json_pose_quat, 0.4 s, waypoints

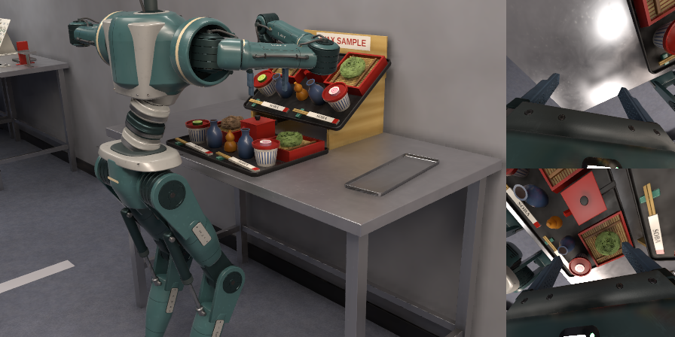R 380 -96 214, 1 4 -100, 96 -26 0, 110. L 332 401 170, 0 0 -100, -71 -70 0, 110. Base. Camera -889 -1487 606, 61 72 -33, 75 -66 -3
{"right": {"position": [0.380, -0.096, 0.214], "rotation": [0.014, -0.795, -0.606, -0.019], "gripper": 0.110}, "left": {"position": [0.332, 0.401, 0.170], "rotation": [0.002, 0.922, -0.387, 0.000], "gripper": 0.110}, "base": [0.000, 0.000, 0.000]}

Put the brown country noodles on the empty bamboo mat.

{"right": {"position": [0.370, -0.154, 0.248], "rotation": [0.002, -0.795, -0.607, -0.001]}, "left": {"rotation": [0.001, 0.922, -0.386, 0.001]}}
